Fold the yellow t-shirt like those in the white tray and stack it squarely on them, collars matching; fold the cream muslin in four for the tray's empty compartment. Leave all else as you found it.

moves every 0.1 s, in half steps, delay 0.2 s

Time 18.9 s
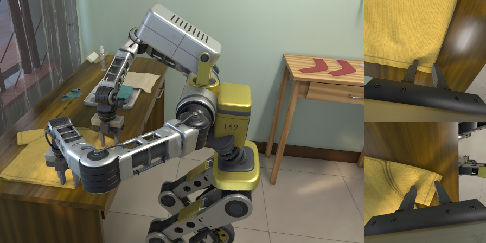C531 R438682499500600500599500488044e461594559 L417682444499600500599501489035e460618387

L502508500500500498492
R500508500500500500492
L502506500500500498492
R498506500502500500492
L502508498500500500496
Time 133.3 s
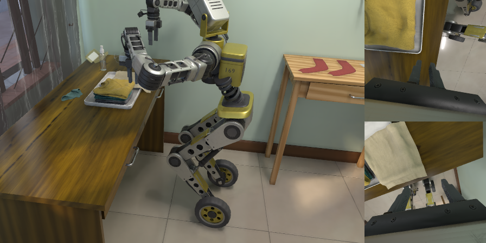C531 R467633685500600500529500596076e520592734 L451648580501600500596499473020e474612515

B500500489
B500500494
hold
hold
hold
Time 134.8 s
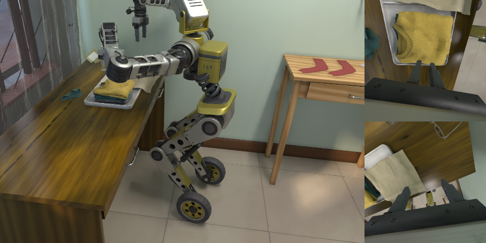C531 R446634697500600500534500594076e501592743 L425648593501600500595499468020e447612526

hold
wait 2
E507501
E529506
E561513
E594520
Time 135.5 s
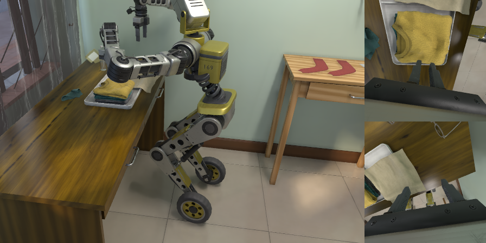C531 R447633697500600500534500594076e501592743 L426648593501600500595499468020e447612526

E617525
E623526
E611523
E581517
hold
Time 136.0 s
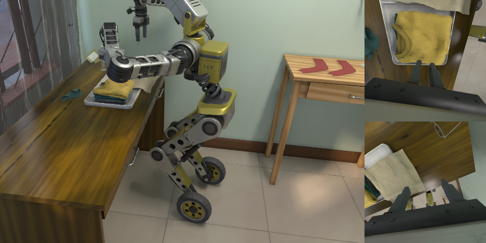C531 R447633697500600500534500594076e501592743 L426648593501600500595499468020e447612526

hold
hold
hold
hold
hold
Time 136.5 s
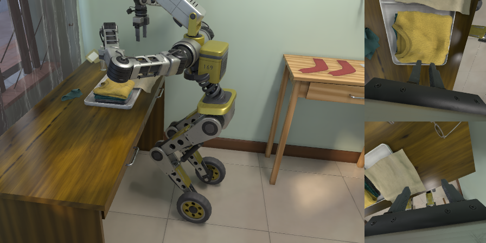C531 R447633697500600500534500594076e501592743 L426648593501600500595499468020e447612526

hold
R509508494500498500492 L496500521500486500500
R518516490500496500500 L494500542500474500500
R522520489500494500492 L492500553500468500500
R524518487 L492500553500468500500
R523518485500496500492 L492502553500468500500
R522520487500494500500 L492502553500468500500
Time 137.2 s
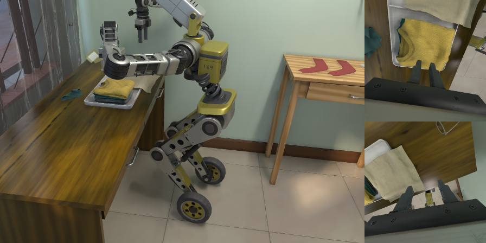C531 R451637695500600500531500595060e503593744 L425648601501600500599499486020e441609534

R522520489500494500492 L492500553500468502500
R522518487500496500500 L492500551500468502500
R522518487500496500492 L492500551500468500500
R522518487500494498500 L490500551500468500500e481484547
R520520488498494498492 L492504553500468500500e483484546
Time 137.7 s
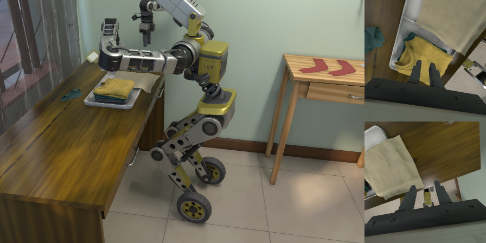C531 R456641692500600500527500596044e504595746 L423648614500600500599500512020e435607544

R518520486 L493506555500468502500
R514522487500498500494 L493508556500468500500
R514522487500496500500 L493508556502470500500
R514522487500494500500 L493508555502470500500
R515520485 L493508555500470502500
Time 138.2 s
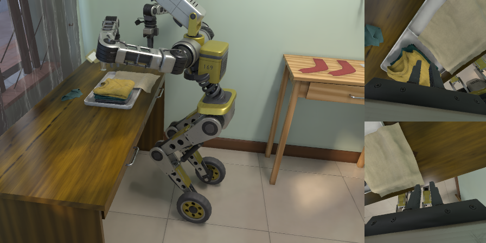C531 R461646688500600500524500597022e504597746 L421650628500600500591500541020e430604557

R515522485500496500500 L493508556500468500500
R514522487500496500500 L493508556500468500500
R514522487500496500500 L493508555500468500500
R516520487500496500500e495498495 L493506555500470502500
R514520487500496500500 L493506555500470502500
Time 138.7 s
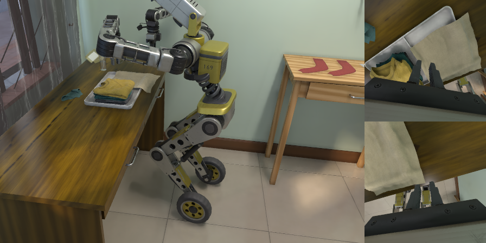C531 R465652685500600500520500598022e503598746 L419652643500600500576500566020e427604571

R514520487500496500500 L493508555500470500500e503494555
R512524487 L493516556502470500500e504496552
R510526490500498500500 L495520556502470500500
R509526492500498500500 L499524555500472500500
R508526490 L499524555500472500500
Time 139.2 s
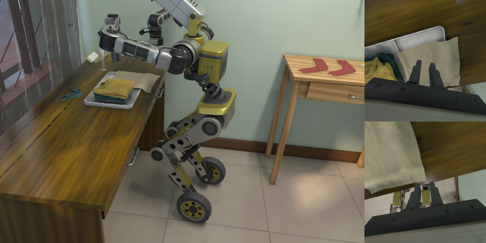C531 R469658681500600500516500599022e501599746 L417654657500600500554500584020e427603586

R506526491500498500500 L497522556500472502500
R506526491500496500500 L497522556500472502500
R507526493 L497524558500472500500
R509528492 L497526554502474500500
R505532493500498500500 L498534541502482500500
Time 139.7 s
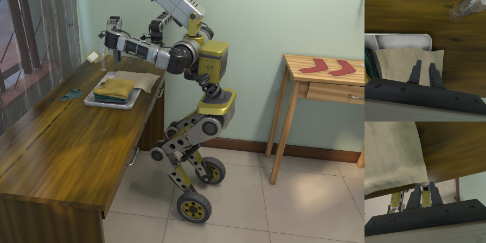C531 R471665679500600500514500599022e498602745 L417660672500600500530500595020e430606601

R503538495 L500542529500490502500
R502540498 L500546522500492502500
R502538498 L502542522500494500500
R501524496 L500528512500496500500
L499510504
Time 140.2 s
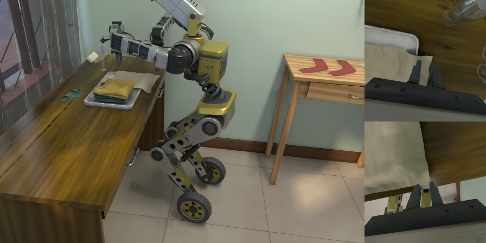C531 R472674677500600500513500599022e495606744 L416670683500600500515500599020e433612612

R500500500
hold
hold
R498502500 L502504500
R498504500 L502508500
R498506500 L502512498e500496498
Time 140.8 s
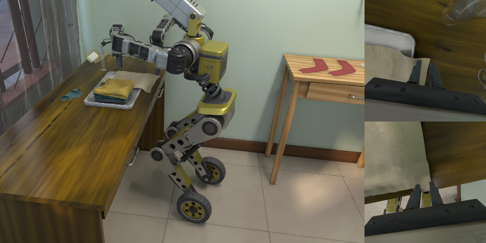C531 R472677677500600500513500599022e494608744 L416673684500600500513500599020e434615614

R498504500 L502512498e500496498
R496504501 L502510498e498506498
R496506501 L502512498e498508498
R498506500 L502512498
R500506500 L500512500
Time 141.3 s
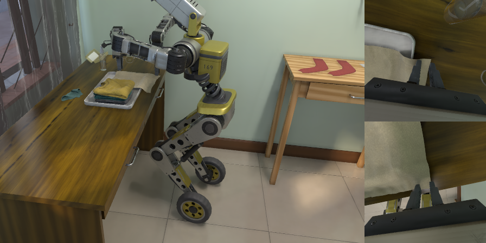C531 R471679677500600500513500599022e494609744 L417676684500600500513500599020e433615614

R500506500 L500512500
R500506500 L500512500
R500506498 L500510500
R500508498 L500512500
R500508500e497498496 L500512500
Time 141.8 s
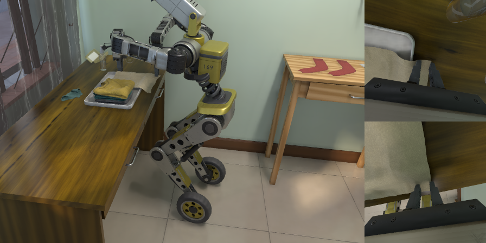C531 R471680677500600500513500599022e493610744 L417680684500600500513500599020e433617614

R500508502 L500510500
L500506500
R500502500
hold
hold
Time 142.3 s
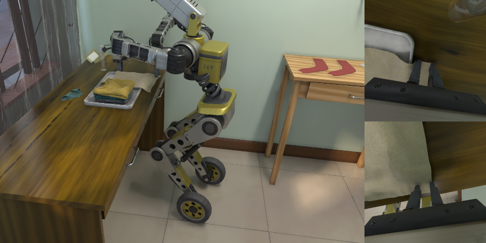C531 R471682677500600500513500599022e493610744 L417682684500600500513500599020e433618614

hold
R500502500 L500502500
R500504500 L500504500
hold
L500506500
hold
hold
R500506500
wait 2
R500504500500500500492 L500506500500500500492
hold
R500504500500500500493
R500504500500500500494 L500506500500500500495
R500506502500500498496
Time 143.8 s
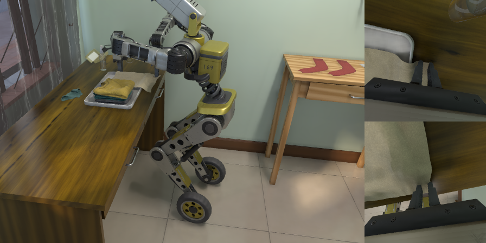C531 R471682677500600500513500599010e493610744 L417682684500600500513500599013e433618614

R500504502500500498497 L500506500500500500497
hold
hold
R500506500
hold
hold
R500504500
hold
hold
R500506500
hold
R500504500
hold
hold
R500506500
L500504500
L500506500
R500504500
hold
hold
R500506500
hold
hold
R500504500
hold
hold
R500506500
hold
hold
R500504500
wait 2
R500506500
hold
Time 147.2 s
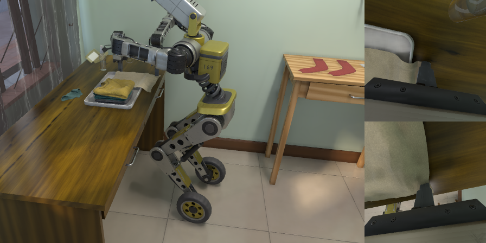C531 R471682677500600500513500599000e493610744 L417682684499600500513500599000e433618614

hold
R500504500
hold
hold
R500506500
hold
hold
R500504500
hold
R500506500
hold
hold
R500504500
hold
hold
R500506500
hold
hold
R500504500
hold
R500506500
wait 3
R501504504 L501506504
R502504508 L502506508
R502504510 L502506510
R502504510 L502506510
R502506510 L502506508
R500506510 L502506508
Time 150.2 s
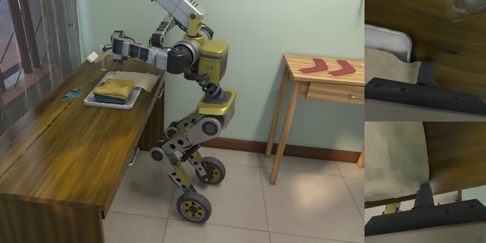C531 R471682678500600500513500599000e495610745 L417682685500600500513500599000e434618615

R500506512 L502506510
R502504512 L502506512
R502506512 L502506510
R502506510 L500506508
hold
